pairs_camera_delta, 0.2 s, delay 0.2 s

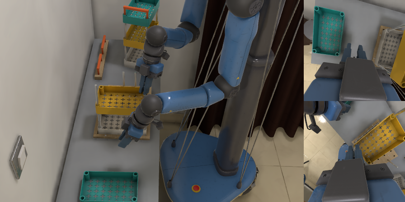R -30 -42 1460, -21 87 44, -85 -39 35, 9. L -110 153 1429, -49 62 61, 1 -70 72, 22. Base. Camera 1264, 3 -72 -70

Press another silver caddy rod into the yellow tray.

R: position x=+0 y=+8 z=+6 grip=-9 | L: position x=+0 y=+0 z=+0 | base forward=+0 left=+0 turn_left=+0.0
